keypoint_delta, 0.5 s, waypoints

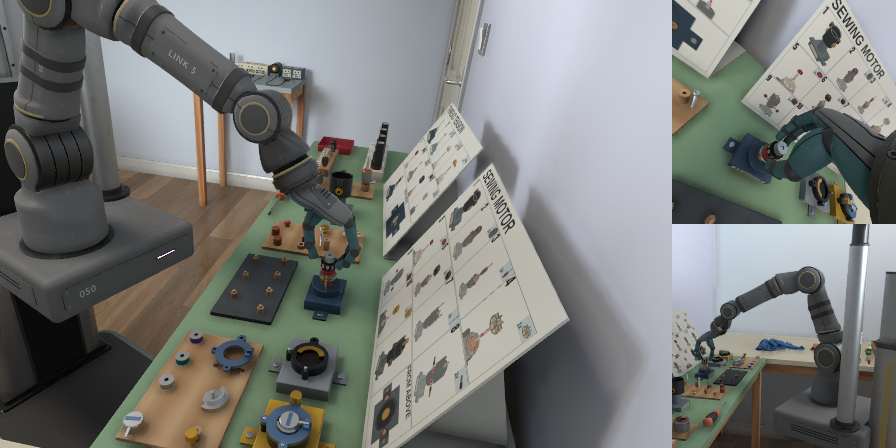R 17 337 560, -3 100 1, 94 3 -34, 30, tips 12 18 104, 20 61 105, 6 61 105. Base. Camera 411, 4 45 89, 100 -9 0

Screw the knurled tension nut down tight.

R500496498515502443495500556t500500500i500500500m500500500 B500500500
